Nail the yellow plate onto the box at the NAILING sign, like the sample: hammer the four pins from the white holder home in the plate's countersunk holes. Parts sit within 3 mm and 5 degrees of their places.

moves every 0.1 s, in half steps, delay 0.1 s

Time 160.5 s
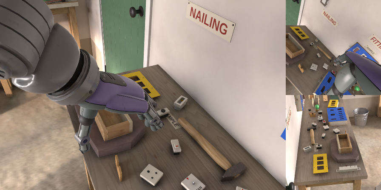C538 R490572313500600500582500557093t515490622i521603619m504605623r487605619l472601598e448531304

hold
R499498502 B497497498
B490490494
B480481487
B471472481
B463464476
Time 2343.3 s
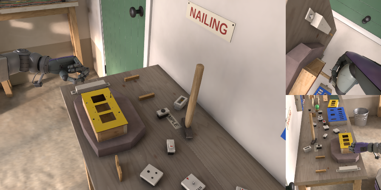C538 R451621418575519436565502576000t518543602i520553602m506544598r492528564l483531556e389600405

hold
hold
Rm500497500
Rm499504504
hold
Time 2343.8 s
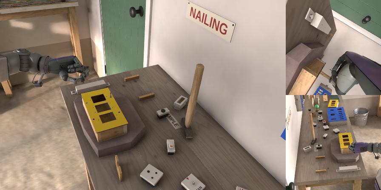C538 R451621418575519436565502576000t518543602i520553602m505547601r492528564l483531556e389600405

hold
Rm500503503
Ri500499499
Rm500502502
hold
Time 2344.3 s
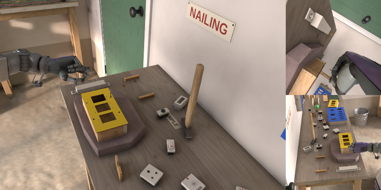C538 R451621418575519436565502576000t518544602i520553602m504552606r492528564l483531556e389600405

hold
Rt500499500i500498499m502483480r499503513l500501514
Rt501502499i501495498r499502510l500501511
Rt501504497i502493496r500501503l501500505
Rl501500497
Rt501506496m500498496
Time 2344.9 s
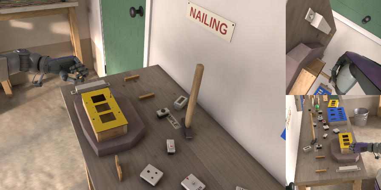C538 R451621418575519436565502576000t518543602i520552602m506538589r491530574l483531566e389600405

Rm500498496r500499496l501500496
Rm500498496r500499496l501500496
Rm500498496r500499496
Rm500498496r500499496l500500497
Rm500498496r500500496
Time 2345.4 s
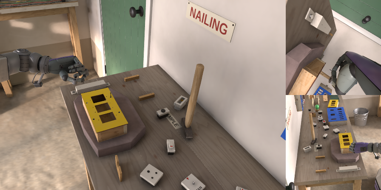C538 R451621418575519436565502576000t518543602i520552602m506535583r492529568l484531559e389600405

Rm500499496
Rt501511493i502490492m500499496l501500501
Rt502515490i503486489m500499496
Rm500499496r500500498l501500501
Rt502515489i503486488m500499496
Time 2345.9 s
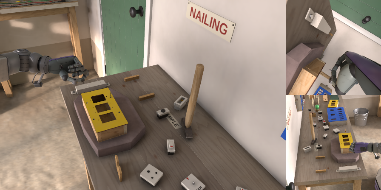C538 R451621418575519436565502576000t518543603i520552602m507532577r492529565l483531557e389600405

Rm500500496
hold
Rm500500497
Rm499498504
Rm499502509
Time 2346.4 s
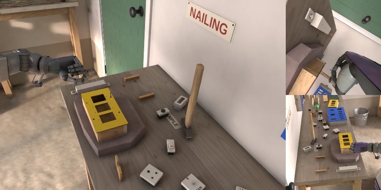C538 R451621418575519436565502576000t518543603i520552603m507532572r492529565l483531557e389600405

Rm500503510
Rm500504510
Rm500505510
Rm499505509
Rm499506509
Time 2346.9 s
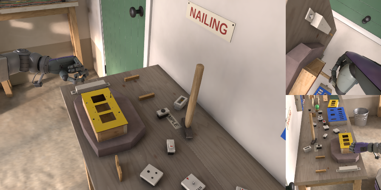C538 R451621418575519436565502576000t518543603i520552603m506536587r492529565l483531557e389600405

Rm499506509
Rm500507509
hold
hold
Rm500494500
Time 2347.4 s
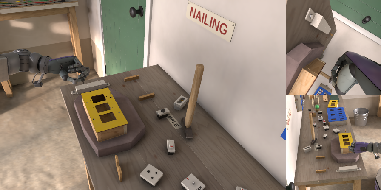C538 R451621418575519436565502576000t518543603i520552603m506544598r492529565l483531557e389600405

Rm499508508
hold
Rm499509508
Rm500506506
Rm500504505
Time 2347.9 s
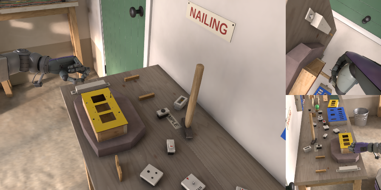C538 R451621418575519436565502576000t518543603i520552603m505551607r492529565l483531557e389600405

Rm500504504
Rm500504504
hold
hold
Rm500494500
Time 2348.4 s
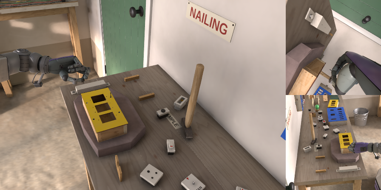C538 R451621418575519436565502576000t518543603i520552603m505557613r492529565l483531557e389600405

Rm500494500
Rm500494500
Rm500494500
Rm500494500
Rm500494500
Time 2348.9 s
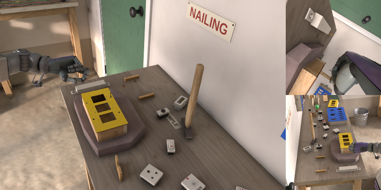C538 R451621418575519436565502576000t517544603i520552603m504549613r492529565l483531557e389600405

Rm501493498
hold
hold
hold
hold
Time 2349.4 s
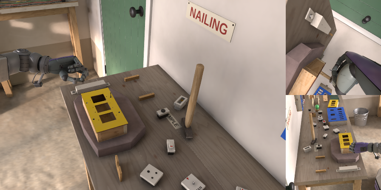C538 R451621418575519436565502576000t517543602i520552602m505542612r492529565l483531557e389600405

Rl499499505
hold
Rl500499505
Rl501500504
Rl501500504
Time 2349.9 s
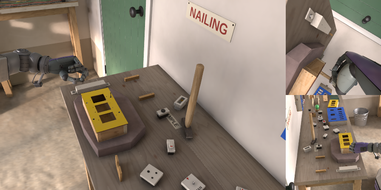C538 R451621418575519436565502576000t517543603i520552602m505542612r493529564l482529561e389600405

hold
hold
hold
hold
hold
hold
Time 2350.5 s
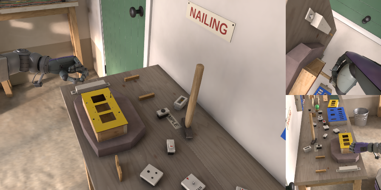C538 R451621418575519436565502576000t517543603i520552602m505542612r493529564l482529564e389600405

hold
hold
hold
hold
Rl502500502
hold
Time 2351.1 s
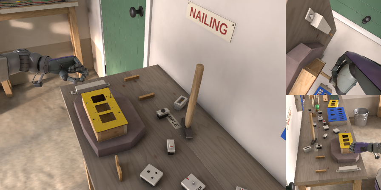C538 R451621418575519436565502576000t517543603i520551602m505542612r493529564l482529564e389600405

hold
Rt502509494i502491494l501500501
hold
Ri502492494
hold
